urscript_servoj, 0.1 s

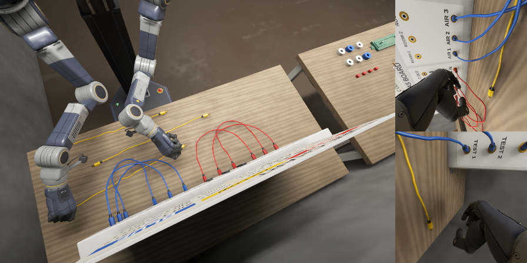R joints -15 39 40 78 -26 -52 -66, 646 -385 109, 23 -73 -64, 93 35 -7, 12, tips 17 28 106, 17 66 108, 6 44 74, -10 40 66, -21 39 59. L joints -46 35 21 75 -64 -77 -2, 573 107 98, 11 76 -64, -99 14 0, 12, tips 17 -28 106, 17 -67 108, 6 -43 74, -10 -41 66, -21 -39 59. Torso joints 574. Base. Camera 742 43 868, -24 20 -95, 39 92 9
servoj([-0.2650, 0.6771, 0.6914, 1.3677, -0.4453, -0.9048, -1.1526]) # right
rq_move(223) # right
set_thumb([0.017, 0.028, 0.106]) # right
set_index([0.017, 0.066, 0.108]) # right
set_middle([0.006, 0.044, 0.074]) # right
set_ring([-0.010, 0.040, 0.066]) # right
set_little([-0.021, 0.039, 0.059]) # right
servoj([-0.8077, 0.6027, 0.3584, 1.3015, -1.1181, -1.3467, -0.0359]) # left
rq_move(223) # left
set_thumb([0.017, -0.028, 0.106]) # left
set_index([0.017, -0.067, 0.108]) # left
set_middle([0.006, -0.043, 0.074]) # left
set_ring([-0.010, -0.041, 0.066]) # left
set_little([-0.021, -0.039, 0.059]) # left
set_torso([0.574])
set_base([0.000, 0.000, 0.0000])

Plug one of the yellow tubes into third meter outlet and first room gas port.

servoj([-0.2671, 0.6488, 0.7401, 1.3127, -0.5207, -0.7797, -1.0104]) # right
rq_move(221) # right
set_index([0.018, 0.066, 0.108]) # right
set_ring([-0.009, 0.040, 0.065]) # right
servoj([-0.8033, 0.6264, 0.3734, 1.2210, -1.1866, -1.4234, 0.0937]) # left
set_middle([0.006, -0.044, 0.073]) # left
set_base([0.000, 0.000, 0.0003])
